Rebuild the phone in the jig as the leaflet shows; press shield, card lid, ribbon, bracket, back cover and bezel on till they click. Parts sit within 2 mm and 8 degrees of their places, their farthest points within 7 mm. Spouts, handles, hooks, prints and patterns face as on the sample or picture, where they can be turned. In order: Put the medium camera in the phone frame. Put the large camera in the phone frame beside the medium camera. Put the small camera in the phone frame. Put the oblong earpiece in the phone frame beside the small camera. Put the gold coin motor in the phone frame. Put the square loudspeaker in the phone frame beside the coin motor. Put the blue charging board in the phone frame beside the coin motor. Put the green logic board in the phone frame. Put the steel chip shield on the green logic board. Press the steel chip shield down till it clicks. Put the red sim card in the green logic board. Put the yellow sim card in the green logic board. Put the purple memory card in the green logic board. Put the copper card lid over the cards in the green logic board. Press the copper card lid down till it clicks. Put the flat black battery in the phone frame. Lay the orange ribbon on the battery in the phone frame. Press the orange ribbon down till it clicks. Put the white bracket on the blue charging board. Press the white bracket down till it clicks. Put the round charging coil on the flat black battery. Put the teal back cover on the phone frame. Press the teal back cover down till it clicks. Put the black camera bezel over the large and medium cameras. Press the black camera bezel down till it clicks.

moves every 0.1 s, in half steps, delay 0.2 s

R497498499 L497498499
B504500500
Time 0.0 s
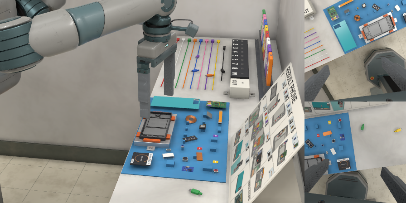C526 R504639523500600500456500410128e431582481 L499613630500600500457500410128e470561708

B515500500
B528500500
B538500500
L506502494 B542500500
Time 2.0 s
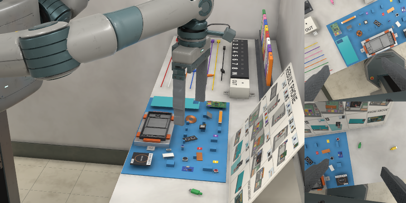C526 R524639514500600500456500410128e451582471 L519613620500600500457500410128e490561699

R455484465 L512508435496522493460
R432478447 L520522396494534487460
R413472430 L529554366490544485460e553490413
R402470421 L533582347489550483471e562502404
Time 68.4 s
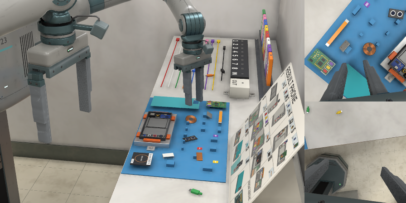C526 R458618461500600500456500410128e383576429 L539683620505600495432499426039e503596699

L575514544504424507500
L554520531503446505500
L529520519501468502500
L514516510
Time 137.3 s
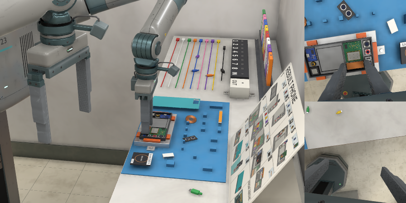C526 R458618461500600500456500410128e383576429 L496686579500600501483500401045e519583652

L499494503499500498460
L499498503499500498470
L498504501
L498508501
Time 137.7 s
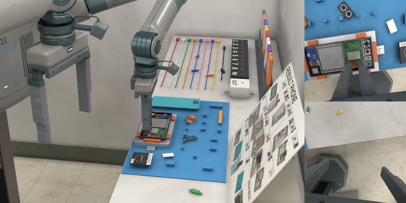C526 R458618461500600500456500410128e383576429 L496685579500600500483500401000e519582653

L498512501
L499514503
L499516503
L498516501
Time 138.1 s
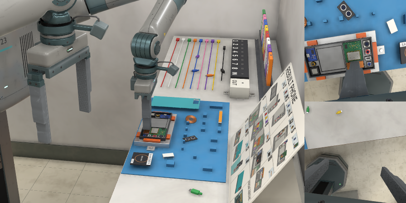C526 R458618461500600500456500410128e383576429 L496687579501600500483500401000e520584652

L498518501
L499522503
L499524503
L499524503
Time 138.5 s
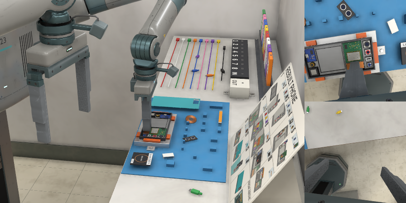C526 R457618461500600500456500410128e383576429 L496687579501600500483500401000e520584652

hold
hold
L499518503
L499510503
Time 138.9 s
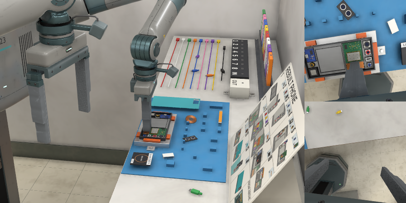C526 R457618461500600500456500410128e383576429 L496687579501600500483500401000e520584652

L499504503
L499498503e499494498
L498490501
L498484494
L496480472
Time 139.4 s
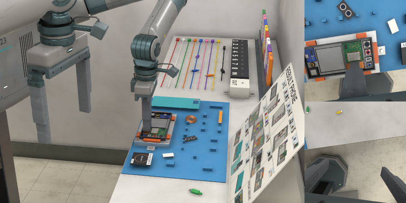C526 R458618461500600500456500410128e383576429 L496687579500600500483500401000e520584652

L490480442500498500540
L488484402500498500540
L486492370500496500540e504496364
L483498351500496500537e498500348
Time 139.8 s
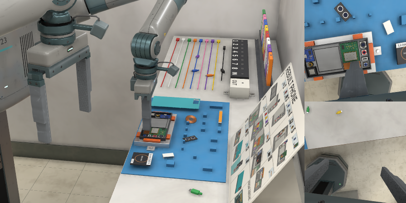C526 R458618461500600500456500410128e383576429 L496685574501600500484500401015e520582645

L482502349e491508348
L484508374e490516375
L487514408497498499500e491520410
L492516448
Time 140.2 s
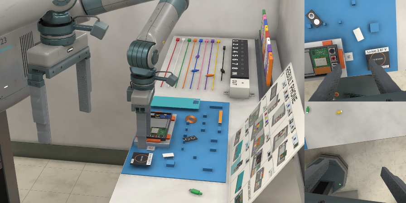C526 R458618461500600500456500410128e383576429 L494684551500600501485501401067e519582621

L496512476
hold
hold
L499500503500500500500
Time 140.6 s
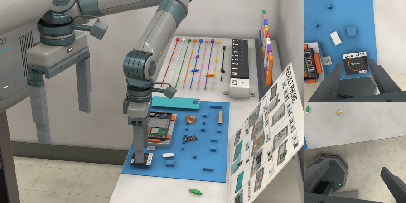C526 R458618461500600500456500410128e383576429 L492687542500600500486500401067e518584615

L499500503
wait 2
L499504503
L499508503
L499512503
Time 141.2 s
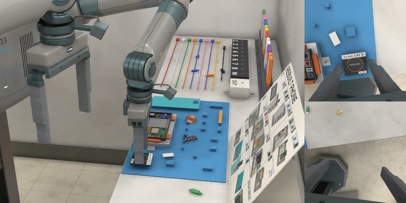C526 R458618461500600500456500410128e383576429 L492687542500600500486500401067e518584614

L499512503
L499510503
L499508503
L499504503500498500500
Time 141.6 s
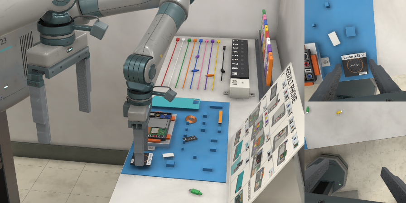C526 R458618461500600500456500410128e383576429 L492689542500600500486500401067e519586614

hold
hold
hold
L498498501500500500486
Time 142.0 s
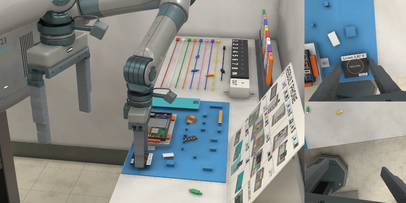C526 R458618461500600500456500410128e383576429 L493690542500600500487501401067e519586614

hold
hold
hold
hold
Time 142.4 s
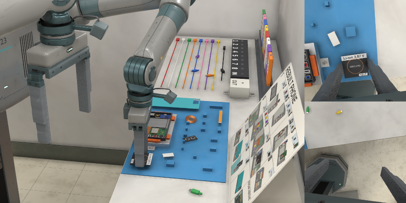C526 R458618461500600500456500410128e383576429 L492690542500600501487501401060e519586614

L499498503500500500492
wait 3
L499490506
L499482510
L506466534
L513458563497502499500
L525462603e508472610
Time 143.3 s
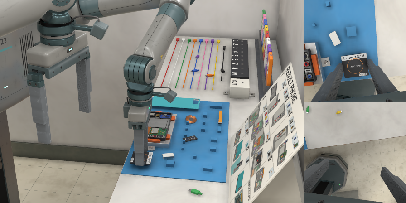C526 R458618461500600500456500410128e383576429 L493688543500600501487501401060e519585615

L531474635
L535486654500502500500
L536494663
L535498662503504501500e487506669
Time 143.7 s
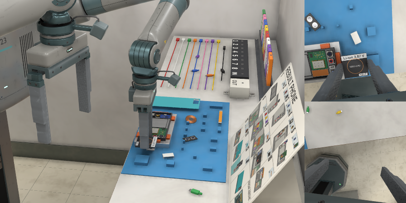C526 R458618461500600500456500410128e383576429 L497683561501600499486499401060e520581636

L533500656e477508666
L527500628e475508636
L519500595502502499500
L511504557
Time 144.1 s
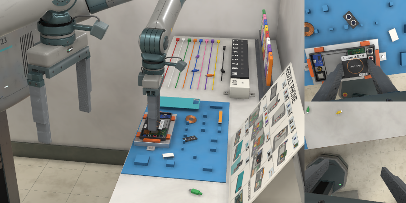C526 R458618461500600500456500410128e383576429 L503683585500600499484499401060e517582663

L504508528
L499510510
L499510503
hold
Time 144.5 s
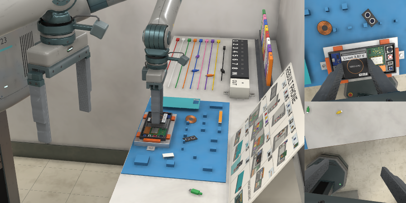C526 R458618461500600500456500410128e383576429 L504685592501600500484500401060e516584670

L498502501
hold
hold
hold
L498502501500500500509
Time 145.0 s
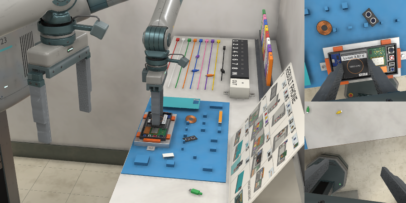C526 R458618461500600500456500410128e383576429 L504685592501600500484500401060e516584670

L498508501
L498510501498498501500
L498508501
L498504501
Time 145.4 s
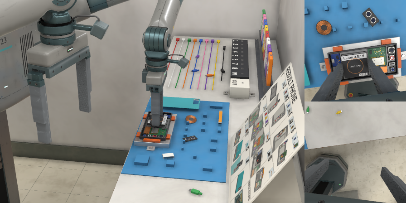C526 R458618461500600500456500410128e383576429 L504686592500600500484500401061e516585669

L498502501500500500500
hold
hold
hold
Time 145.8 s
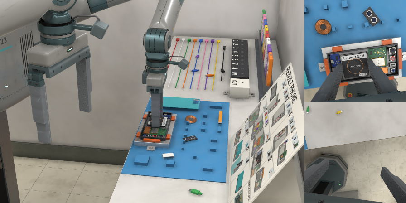C526 R458618461500600500456500410128e383576429 L504687592500600500484500401061e516586670

L498498501500500500510
L498498501500500500503
hold
hold
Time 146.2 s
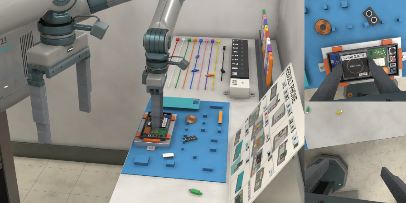C526 R458618461500600500456500410128e383576429 L504687592500600500484500401066e516586669

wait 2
L499492503
L508486504
L531484511
L564488518500500500533
